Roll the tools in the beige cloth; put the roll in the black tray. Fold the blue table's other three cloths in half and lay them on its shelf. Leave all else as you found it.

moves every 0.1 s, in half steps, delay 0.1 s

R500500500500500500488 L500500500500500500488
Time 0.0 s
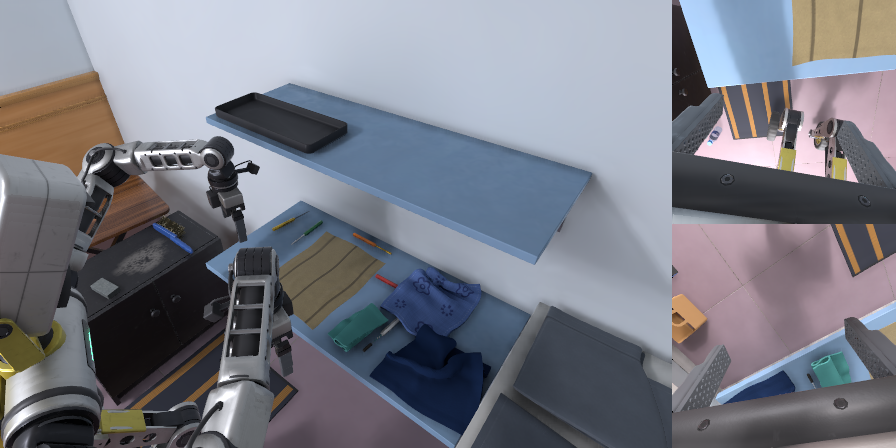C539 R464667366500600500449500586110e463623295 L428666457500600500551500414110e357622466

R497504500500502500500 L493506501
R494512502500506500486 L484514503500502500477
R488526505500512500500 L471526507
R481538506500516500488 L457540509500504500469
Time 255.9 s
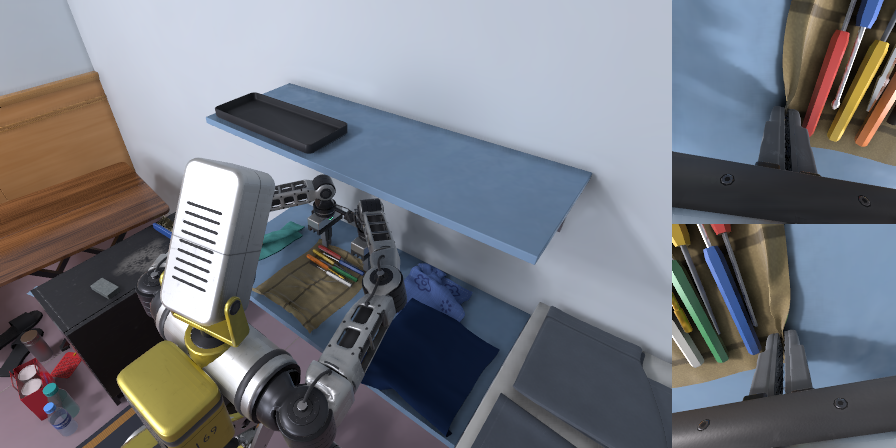C539 R517718468500600499565501576004e520661397 L485718497500600500435500424002e416668476

hold
hold
hold
hold
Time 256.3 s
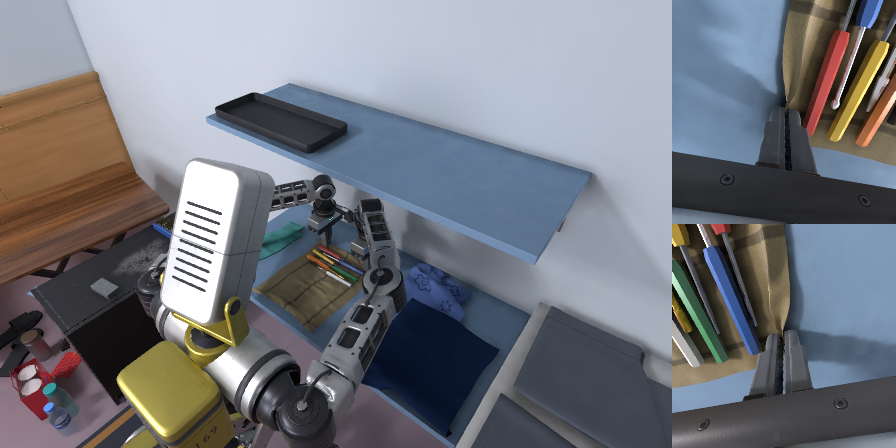C539 R517718468500600499565501576004e520661397 L485718497500600500435500424002e416668476

hold
hold
hold
hold
hold
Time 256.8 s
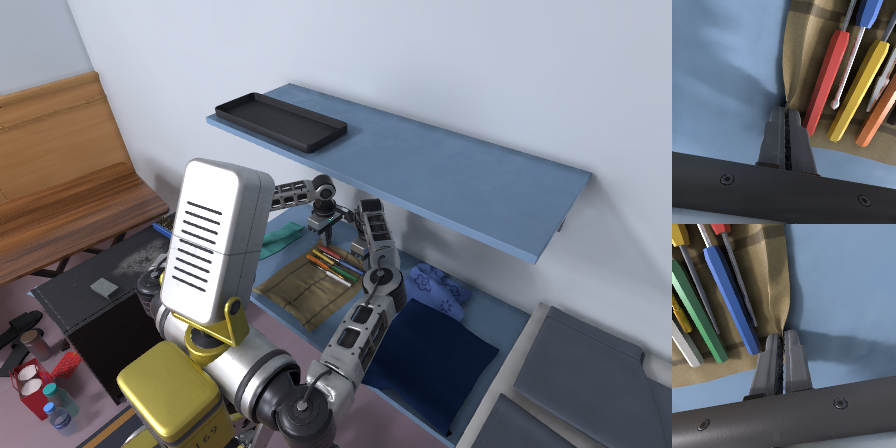C539 R517718468500600499565501576004e520661397 L485718497500600500435500424002e416668476

hold
hold
hold
hold
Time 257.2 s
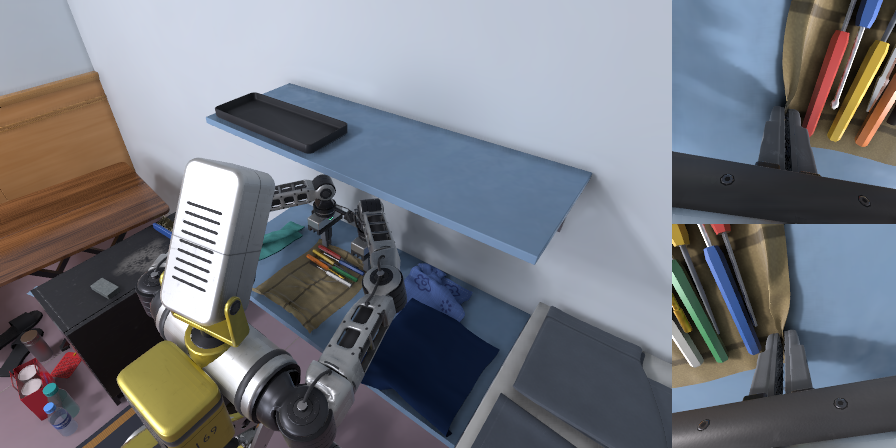C539 R517718468500600499565501576004e520661397 L485718497500600500435500424002e416668476

hold
hold
hold
hold
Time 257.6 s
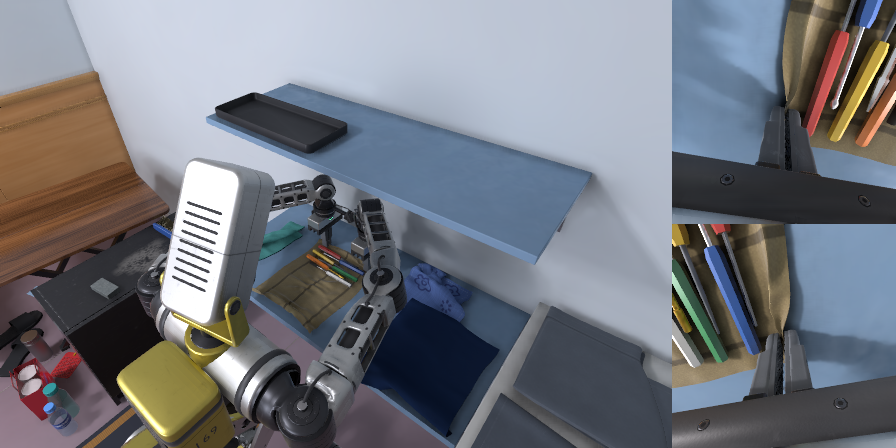C539 R517718468500600499565501576004e520661397 L485718497500600500435500424002e416668476

hold
hold
hold
hold
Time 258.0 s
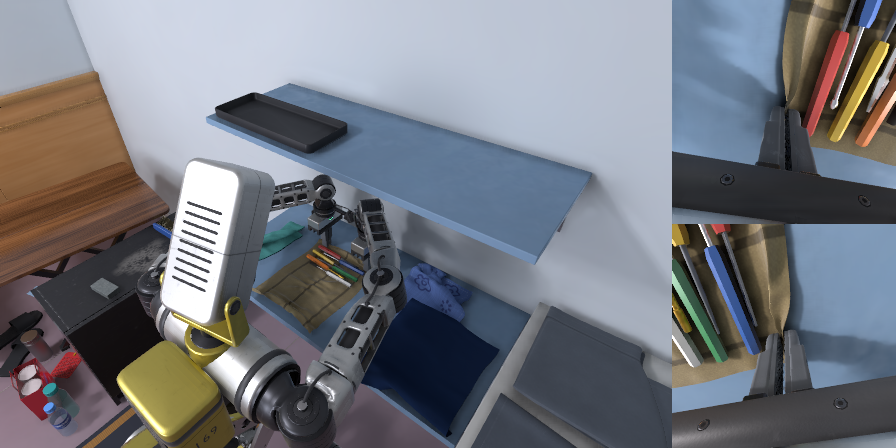C539 R517718468500600499565501576004e520661397 L485718497500600500435500424002e416668476

hold
hold
hold
hold
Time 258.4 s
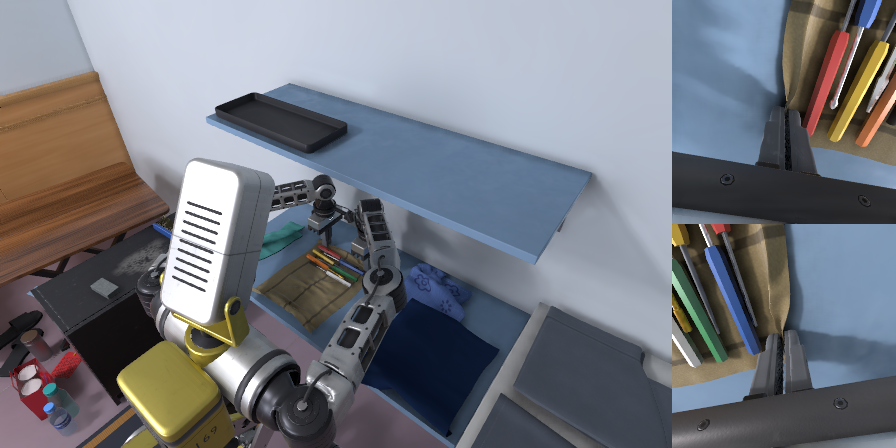C539 R517718468500600499565501576004e520661397 L485718497500600500435500424002e416668476

hold
hold
hold
hold
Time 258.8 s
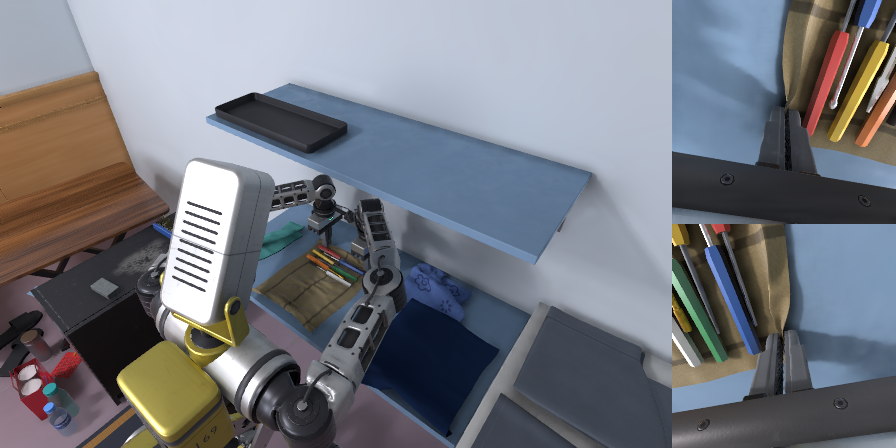C539 R517718468500600499565501576004e520661397 L485718497500600500435500424002e416668476

hold
hold
hold
hold
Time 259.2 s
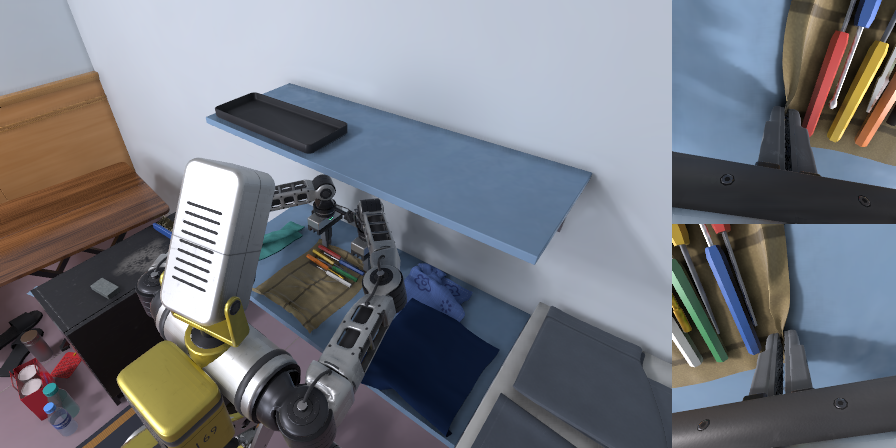C539 R517718468500600499565501576004e520661397 L485718497500600500435500424002e416668476

hold
hold
hold
hold
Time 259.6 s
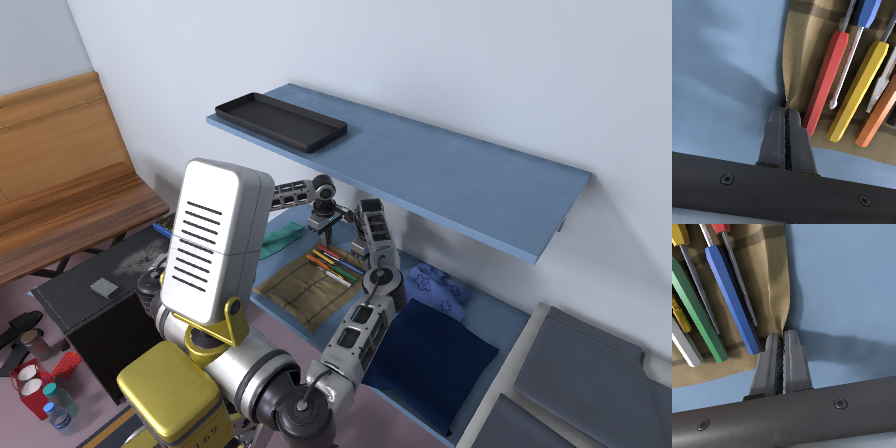C539 R517718468500600499565501576004e520661397 L485718497500600500435500424002e416668476

hold
hold
hold
hold
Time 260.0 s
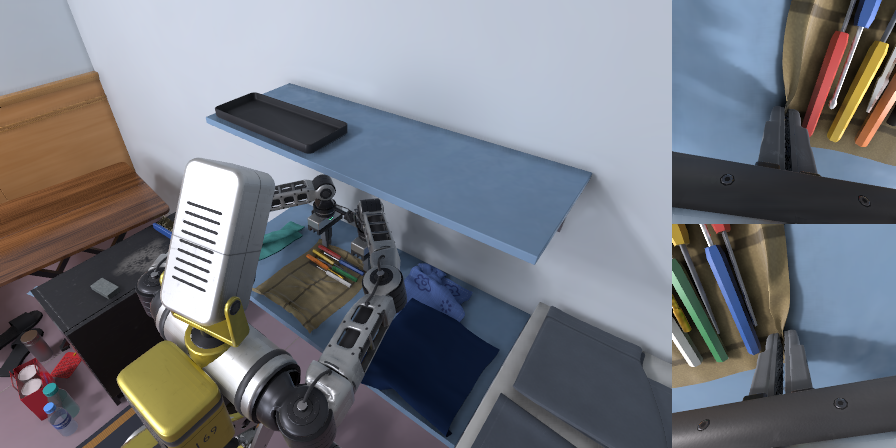C539 R517718468500600499565501576004e520661397 L485718497500600500435500424002e416668476

hold
hold
hold
hold
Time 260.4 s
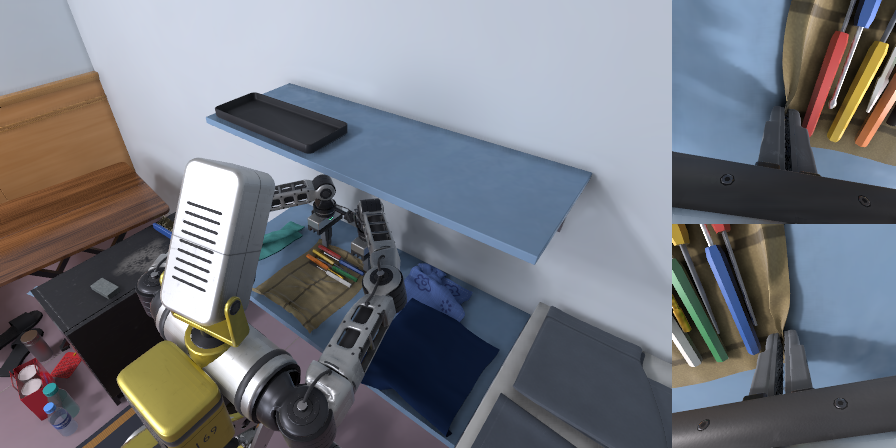C539 R517718468500600499565501576004e520661397 L485718497500600500435500424002e416668476

hold
hold
hold
hold
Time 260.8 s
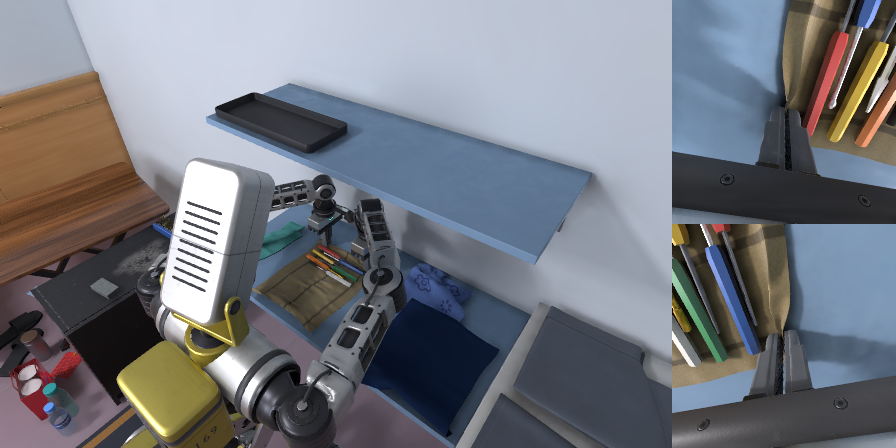C539 R517718468500600499565501576004e520661397 L485718497500600500435500424002e416668476

hold
hold
hold
R500498500 L499498501
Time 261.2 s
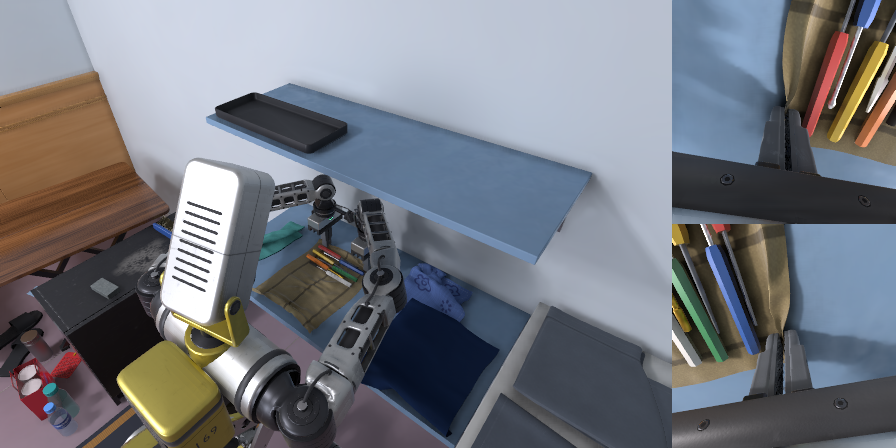C539 R517718468500600499565501576004e520661397 L485718497500600500435500424002e416668476

R500494500 L497494500
R500490497503498500495 L496488498501500501500
R500486497 L497484497
R499486496 L496486496
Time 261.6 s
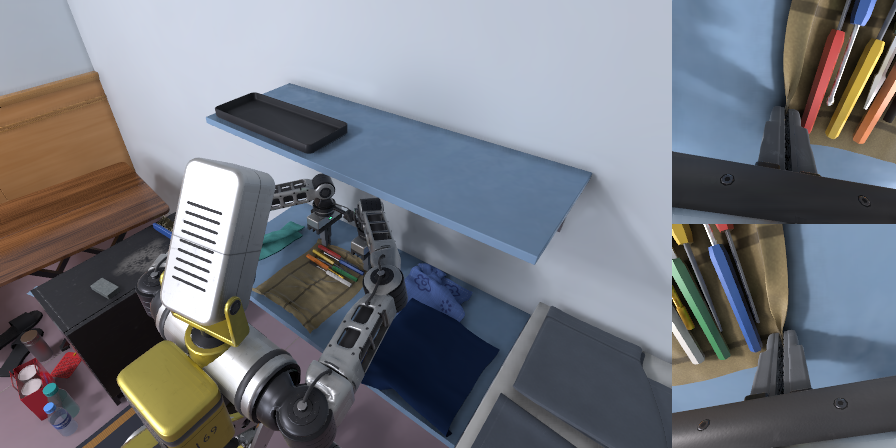C539 R517717468500600500565500576002e521660396 L485717497500600500435500424002e416668476

R496488496 L495490494
R495490494 L495490494
R493490493 L493488493
R492490491 L492490491
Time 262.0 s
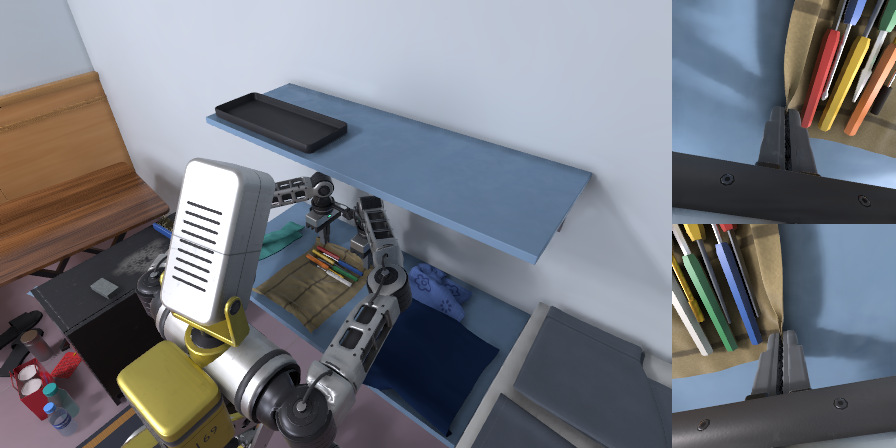C539 R516714467500600501565500576002e522659395 L484714496500600501435500424002e415667477

R491492490 L492492491
R491494490 L491494490
R491496490 L491494490
R489496488 L491496490499500501500
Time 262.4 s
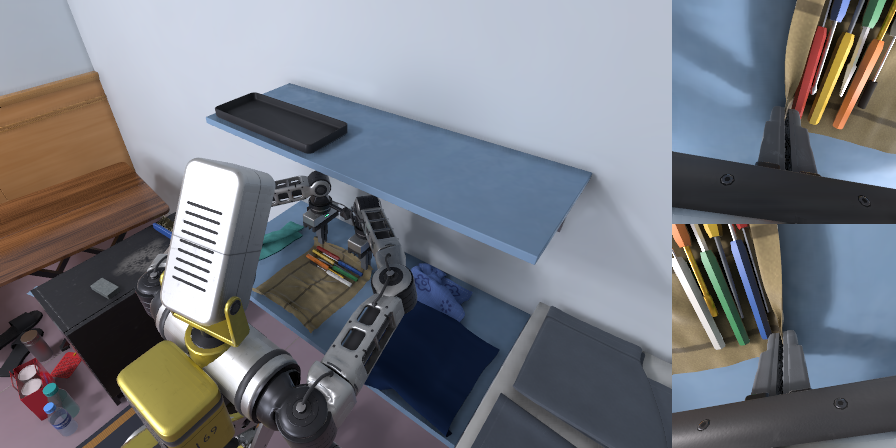C539 R514712465500600501565500576002e524657393 L482712494500600501435500424002e412666477

R489496488 L489496488
R489496488 L488496487
R489496488 L488498487
R490498485 L489498488
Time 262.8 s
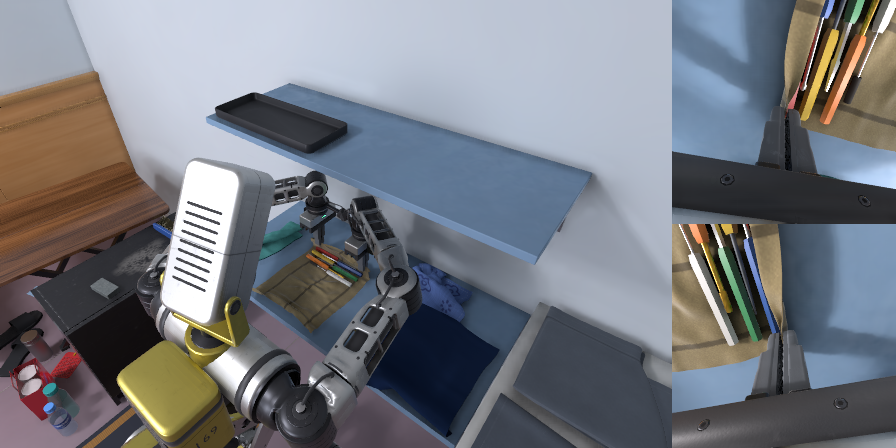C539 R512711462500600501565500576002e526656391 L479711491499600500435499424002e410666478

R490498485 L489498488
R488500487 L488498487
R488500487 L488500487
R488500487 L490500485
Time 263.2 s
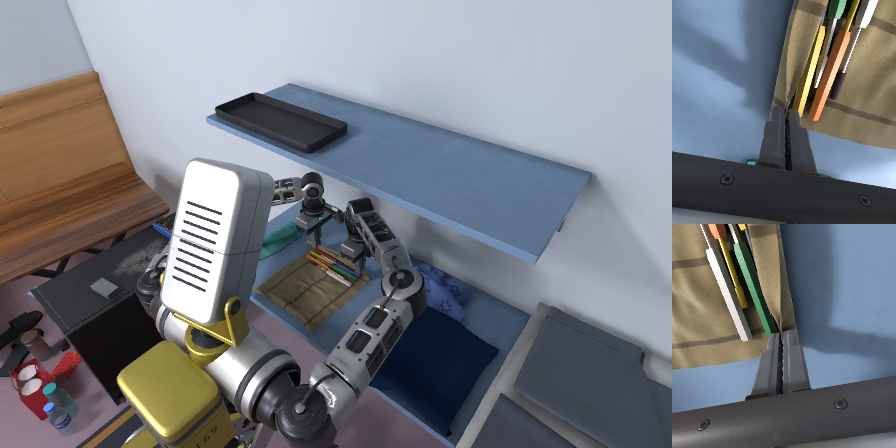C539 R510711459500600501565499576002e529655389 L477710488499600500435500424002e407666478

R487500485 L488500484
R487500485 L485502484
R487500482 L485502484
R485502484 L485500484
